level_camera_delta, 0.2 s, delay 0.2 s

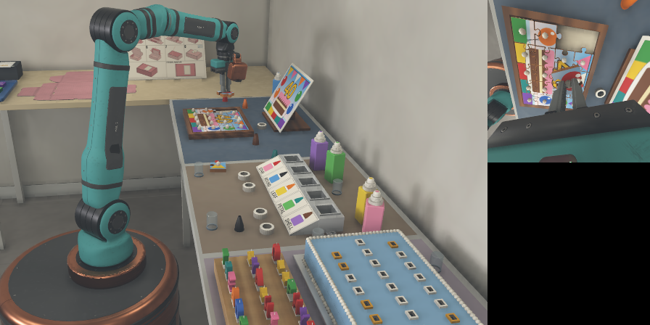R -60 568 1966, 1 100 -1, 85 0 53, 12. Base. Camera 710, 1 41 91, 100 -2 0

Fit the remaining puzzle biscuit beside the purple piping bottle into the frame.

R472557565501541501498 B500500500
